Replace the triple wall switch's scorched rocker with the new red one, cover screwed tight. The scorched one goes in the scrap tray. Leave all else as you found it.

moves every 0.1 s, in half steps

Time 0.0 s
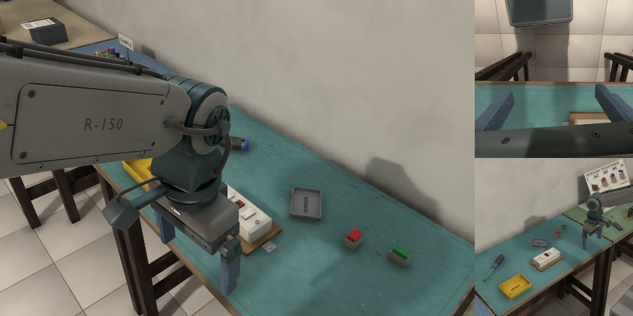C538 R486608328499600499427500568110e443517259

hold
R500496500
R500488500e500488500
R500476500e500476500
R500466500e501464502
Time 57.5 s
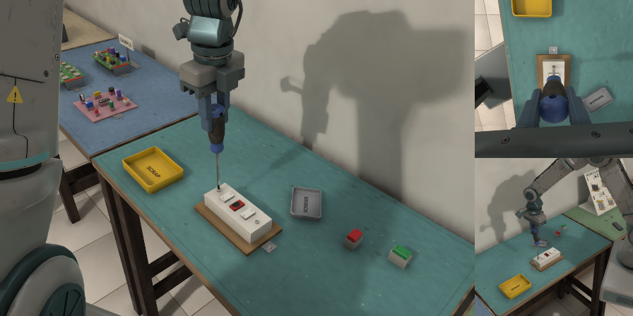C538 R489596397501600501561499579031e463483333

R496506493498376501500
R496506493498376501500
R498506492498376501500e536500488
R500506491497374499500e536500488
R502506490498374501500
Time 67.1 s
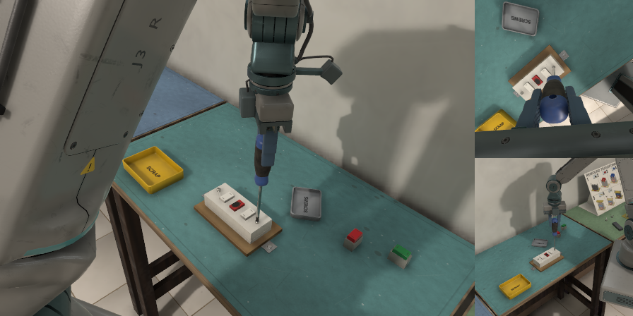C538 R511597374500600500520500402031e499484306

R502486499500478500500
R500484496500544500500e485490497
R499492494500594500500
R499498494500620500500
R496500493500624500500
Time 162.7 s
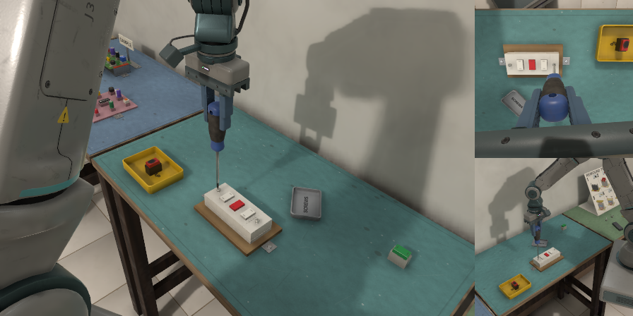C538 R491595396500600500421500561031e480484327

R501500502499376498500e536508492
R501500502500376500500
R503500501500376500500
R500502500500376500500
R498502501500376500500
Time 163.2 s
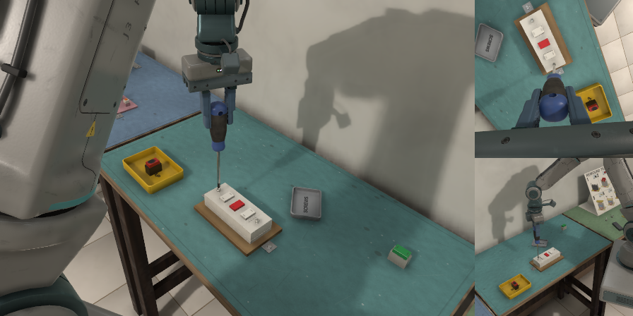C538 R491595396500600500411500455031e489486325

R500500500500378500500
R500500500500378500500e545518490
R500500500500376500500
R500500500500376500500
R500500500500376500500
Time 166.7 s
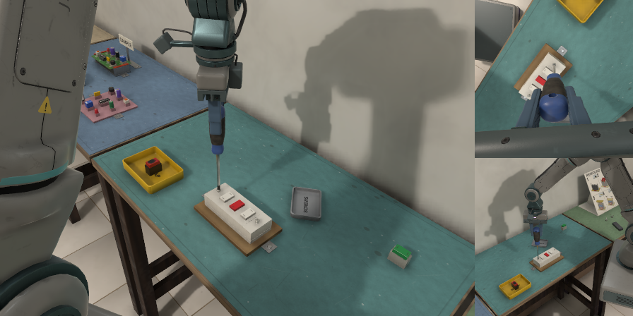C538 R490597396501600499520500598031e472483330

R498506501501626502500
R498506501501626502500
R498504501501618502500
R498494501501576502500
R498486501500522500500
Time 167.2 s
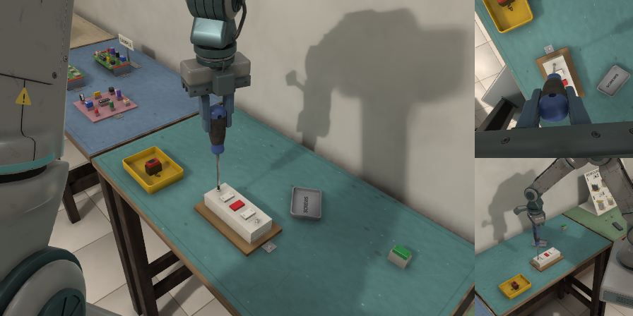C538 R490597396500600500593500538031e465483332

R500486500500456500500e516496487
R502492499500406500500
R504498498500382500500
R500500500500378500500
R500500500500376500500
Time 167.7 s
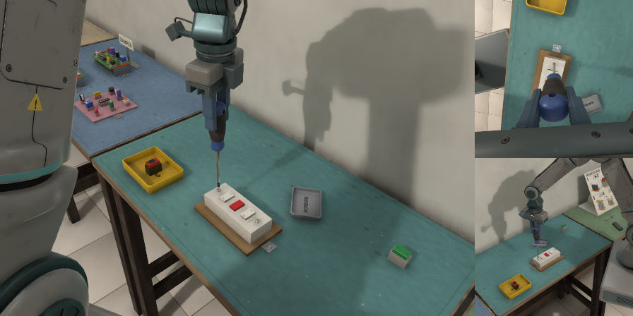C538 R490595396500600500541500591031e470483329

R500500500500376500500
R502500499499376498500
R500500500499376498500
R500500500497376499500
R502500499498376501500e538506491
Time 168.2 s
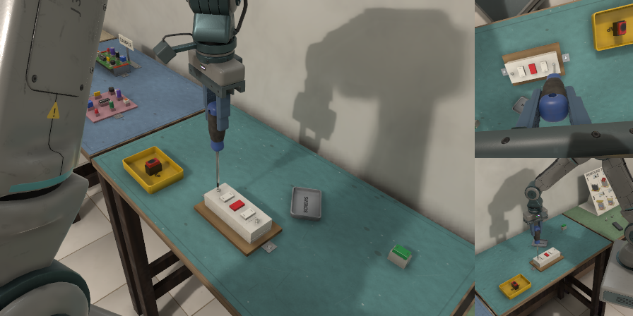C538 R490595396500600499436501577031e477483328

R502500499500376500500
R502500499500376500500
R500500500500376500500
R501500502500376500500
R501502502500376500500
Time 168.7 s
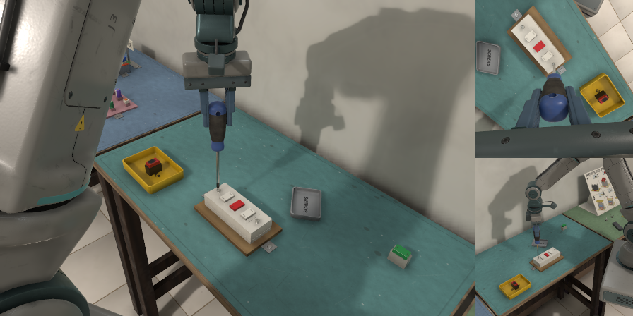C538 R491595396500600500403500476031e486485325

R500502500499376498500e541514492
R500500500499378498500
R500500500500378500500
R500500500500376500500
R498502501500376500500
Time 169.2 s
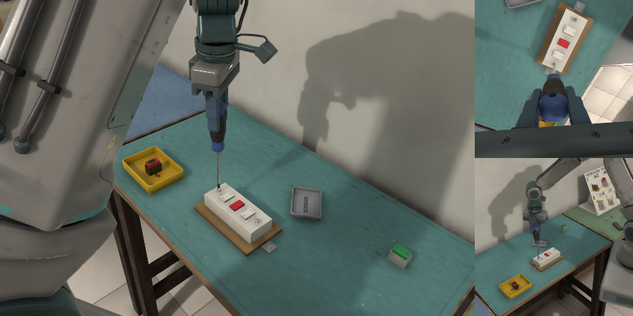C538 R491595397500600500479500402031e496489323

R498500501500376500500
R500500500500384500500e547526491
R502500499500426500500
R500500500500472500500
hold
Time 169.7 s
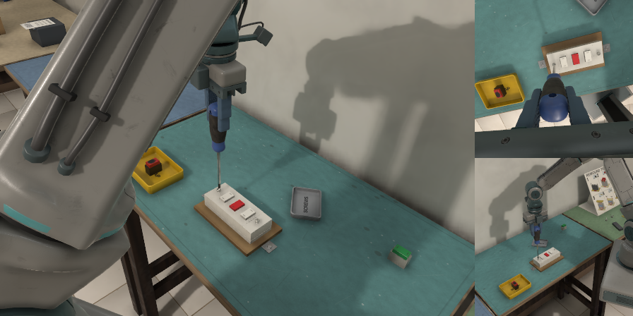C538 R491596397500600500554500416031e505493322

R498500501500500500500
hold
R500506500
R499512498
R499510498
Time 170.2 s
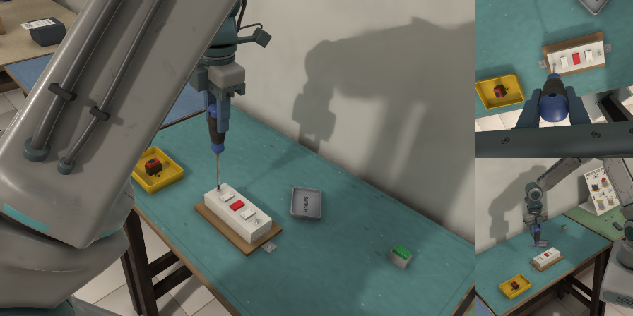C538 R490597397500600500554500416031e505494322

hold
R500506500
hold
hold
R500504500500550500500
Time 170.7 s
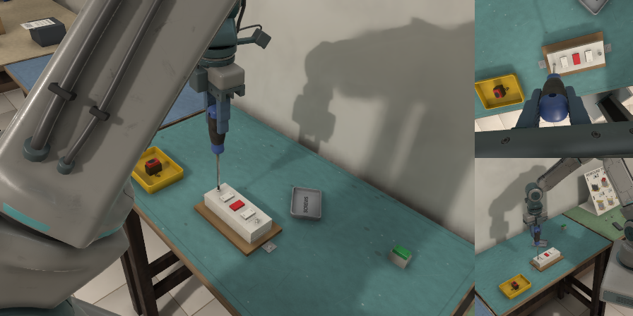C538 R490597397500600500554500416031e505494322

R502506499500598500500
R500506500500622500500
R500506500500626500500
R502506499498626501500
R502506499501626502500
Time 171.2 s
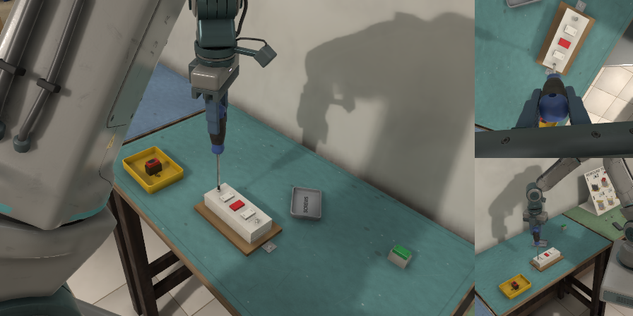C538 R491597397500600500458500409031e494488324

R499506498500626500500e464488510
R499504498500626500500
R499504498499626503500
R499504498499626503500
R497504499498626501500
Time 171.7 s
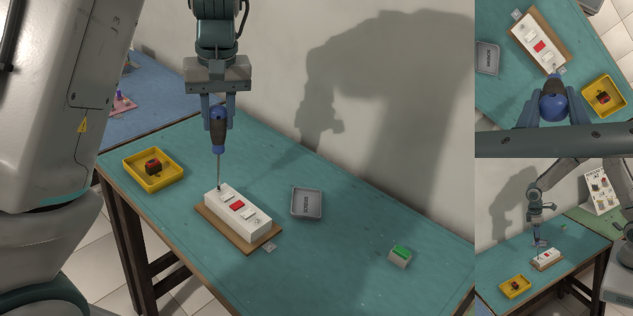C538 R491597396500600500400500498031e484485326

R497504499498626501500
R497504499501626502500
R499504498501626502500
R497504499501626502500
R498504501501626502500
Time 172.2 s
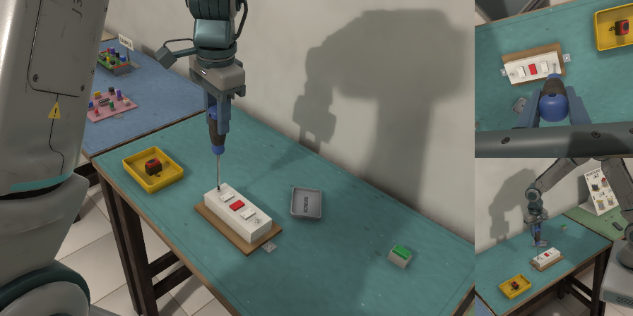C538 R491597396501600500455500589031e475483329

R498504501501624502500e479500511
R498504501501626502500
R498504501501626502500
R498504501501626502500
R498504501501626502500
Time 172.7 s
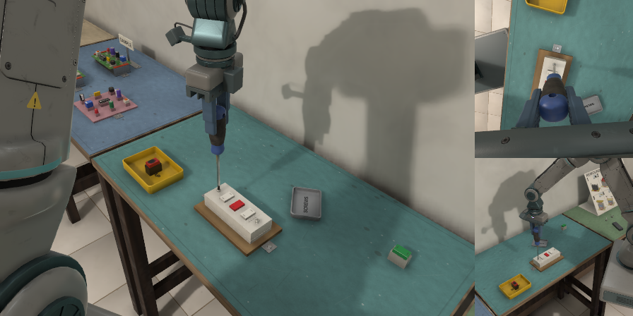C538 R490597396500600500560500580031e468483332

R499502503501618502500
R498494501500576500500
R498486501500522500500
R500484500500456500500
R502490499500406500500
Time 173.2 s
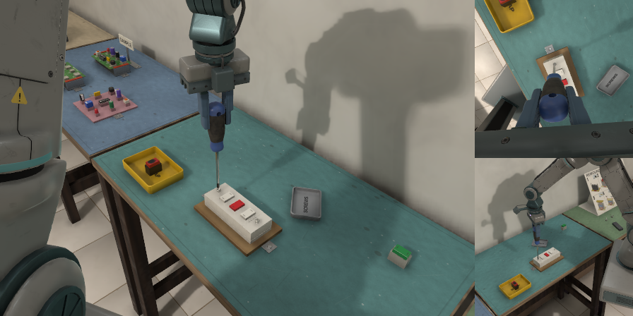C538 R490595396500600500588500548031e465483332

R502498499500382500500
R500500500500378500500
R500500500500376500500e533502489
R500500500500376500500
R502500499500376500500
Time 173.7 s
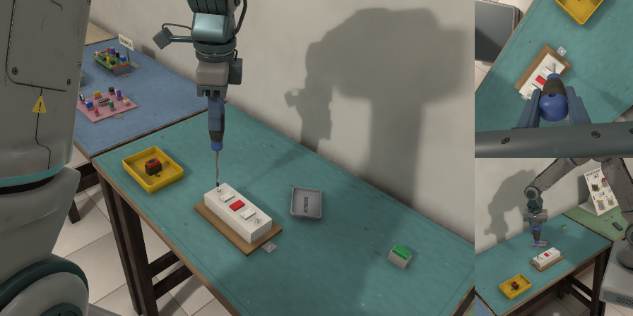C538 R490595396500600500498500600031e472483329

R502500499499376498500
R502500499499376498500
R500502500497376499500
R500500500498376501500e536506492
R500500500500376500500
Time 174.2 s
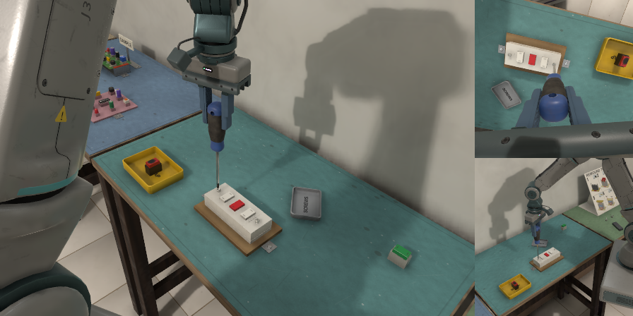C538 R490595396500600499409500541031e480484327

R502500499500378500500
R500502500500378500500
R501500502500376500500
R501500502500376500500
R500500500499376498500e541514492
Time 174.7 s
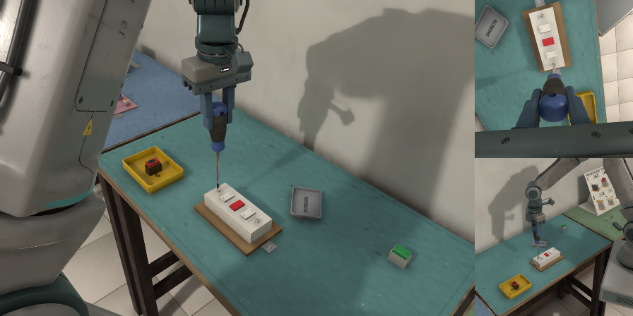C538 R491595397500600500423499437031e488486325

R498500501499376498500
R500502500500376500500
R500500500500376500500
R500500500500376500500
R498500501500384500500
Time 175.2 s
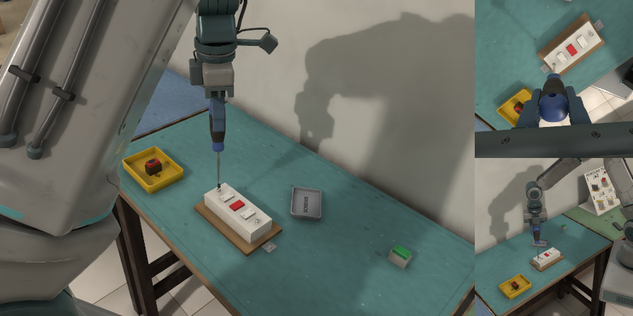C538 R491596397500600499524499403031e499490323

R500500500500426500500
R499500498500472500500
hold
hold
R501508502500500500500
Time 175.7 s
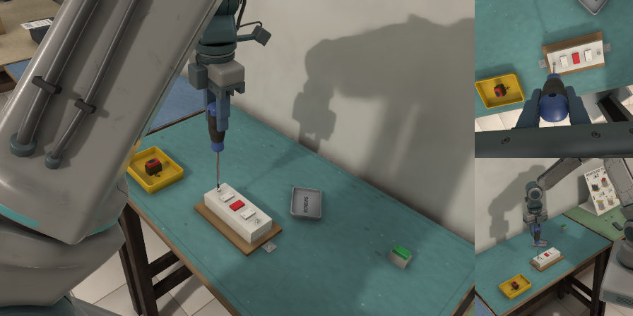C538 R490596397500600500554500416031e503492322

R500512500
R500510500
hold
hold
R500504500500550500500
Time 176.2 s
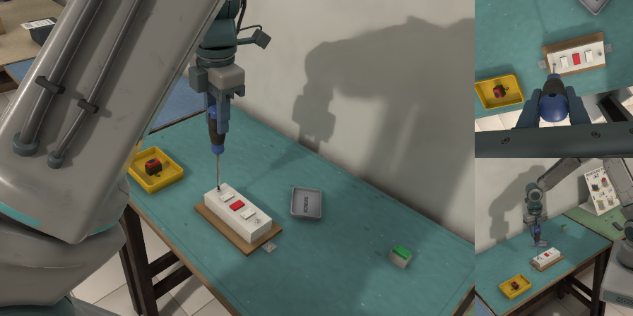C538 R490597397500600500554500416031e503493323

R500506500500600500500e471486509
R500506500500622500500
R502506499500624500500
R502506499501626502500
R500506500500626500500
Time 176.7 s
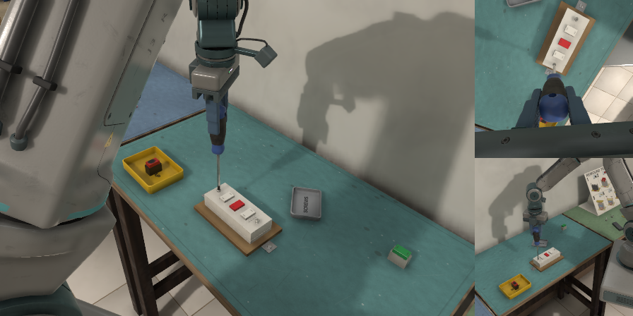C538 R491597397500600500458500409031e493488325

R499506498500626500500
R499506498500626500500
R499506498501626502500
R500506500499626503500
R500506500499626503500
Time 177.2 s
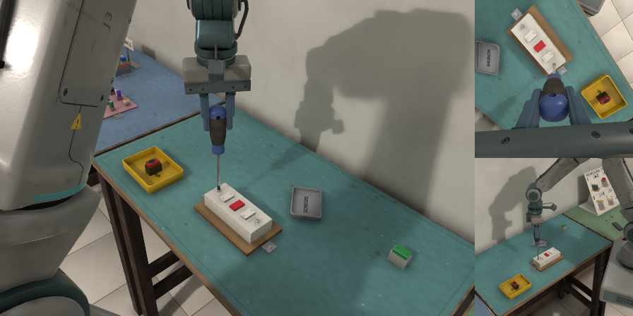C538 R491597396500600500400500498031e483485327

R497506499501626502500
R497506499501626502500e473496510
R497506499501626502500
R498506501499626503500
R496506500501626502500
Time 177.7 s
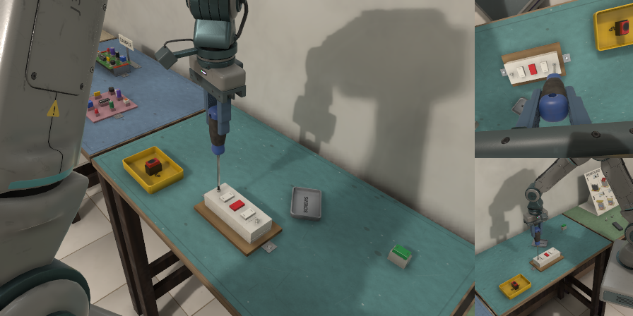C538 R491597396500600500455500589031e475483330

R496506500501626502500
R498506501501626502500
R498506501501626502500
R498506501501626502500e478502509
R498506501501626502500
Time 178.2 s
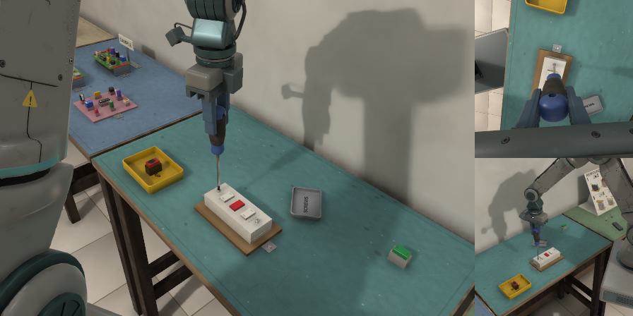C538 R490597396501600500560500580031e467483332

R499504503501618502500
R499494503500576500500
R498486501500522500500
R500484500500456500500
R501492497500406500500
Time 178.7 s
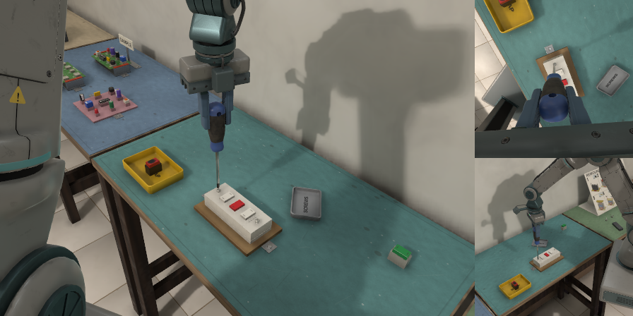C538 R490595397500600499588500548031e464483332

R500498500500382500500
R500500500500378500500
R502500499500376500500
R501500497500376500500
R502500499500376500500
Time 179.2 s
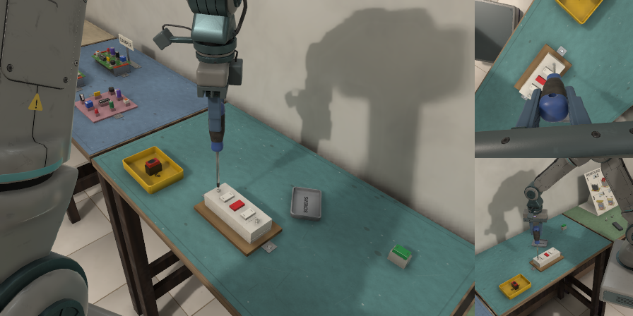C538 R490595396500600500498500600031e471483330

R500500500500376500500e534504491
R500500500499376498500
R502500499499376498500
R500500500499376498500
R501500502498376501500
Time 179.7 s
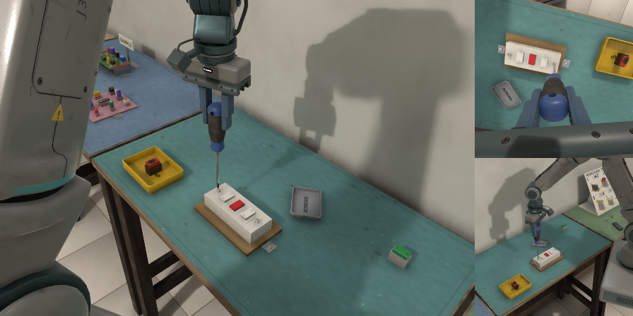C538 R490595396500600500409500542031e478483327

R501500502498376501500
R503502501500376500500
R500502500500376500500e538508491
R500500500500378500500
R500500500500378500500
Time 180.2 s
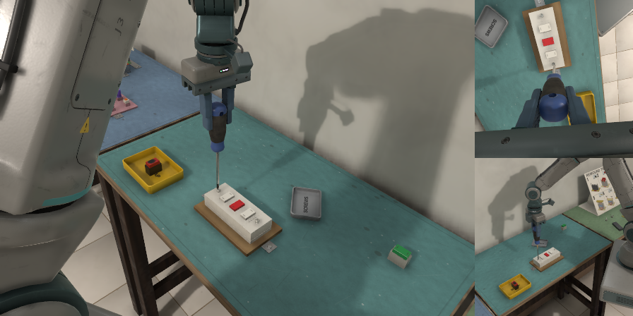C538 R491596397500600499423499437031e488486325

R500500500500376500500
R498500501499376498500
R500500500502376499500e545520490
R498502501500376500500
R500500500500384500500
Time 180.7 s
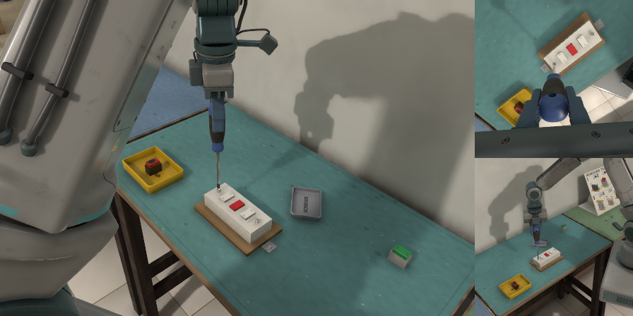C538 R491596397500600500523500403031e498490323

R500500500500426500500
R499500498500472500500
R499500498500496500500
hold
R500500500500500500500
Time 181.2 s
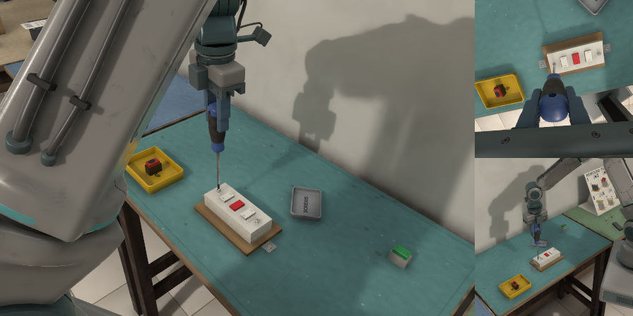C538 R490596397500600500554500416031e501491322

R500506500
R500512500
R500510500
hold
hold
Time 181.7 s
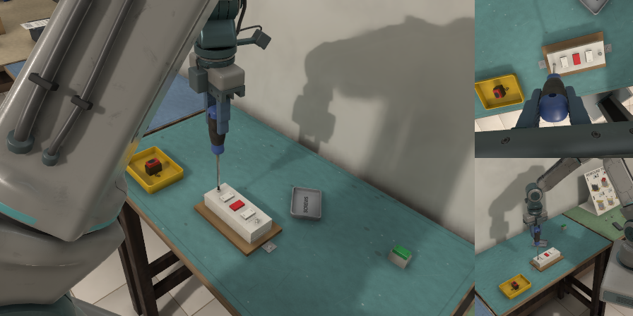C538 R490597397500600500554500416031e502492323

R500504500500550500500
R500504500500600500500
R500504500500622500500
R500504500500624500500
R502504499501626502500
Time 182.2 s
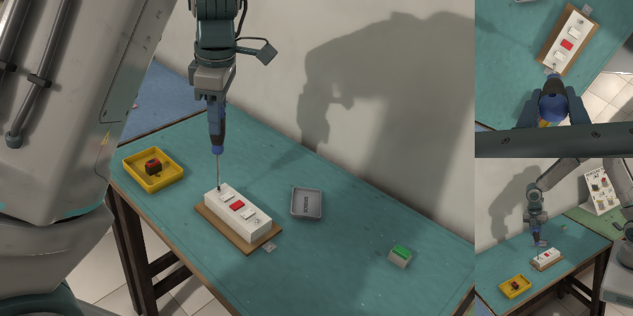C538 R491597397500600500469500405031e493488325

R502504499501626502500
R500504500498626501500
R498504501498626501500e470494511
R499504498500626500500
R499504498501626502500
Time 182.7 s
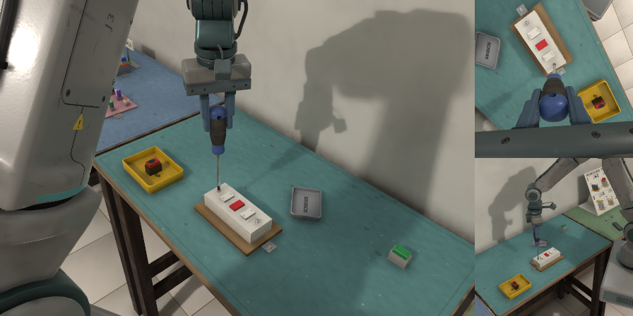C538 R491597396501600500401501487031e484485327

R499504498501626502500
R497504499499626503500
R497504499501626502500
R497504499501626502500
R498504501501626502500
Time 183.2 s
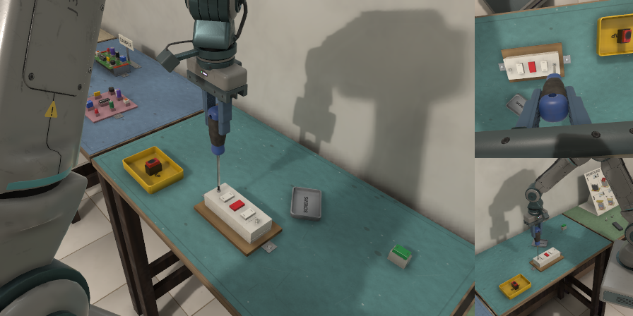C538 R491597396501600500445500583031e475484329

R496504502499626503500
R496504502501626502500
R496504502501624502500
R498504501501624502500
R498504501501626502500e478502509
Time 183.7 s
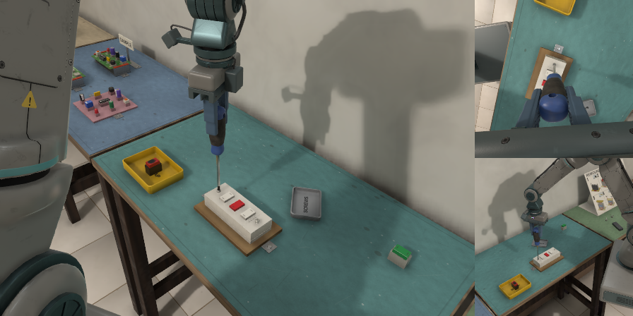C538 R490597396500600499551501586031e467484332

R498504501501626502500
R498502501503618501500
R498494501501576502500
R498484501500524500500
R498484501500458500500
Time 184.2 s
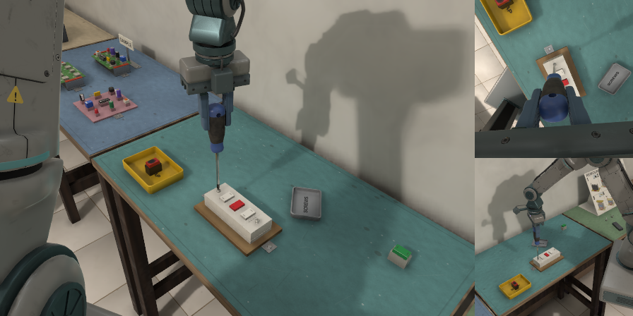C538 R490596397500600499591500540031e462483333

R500492500500406500500
R502498499500380500500
R502500499500376500500
R501500497500376500500
R502500499500376500500
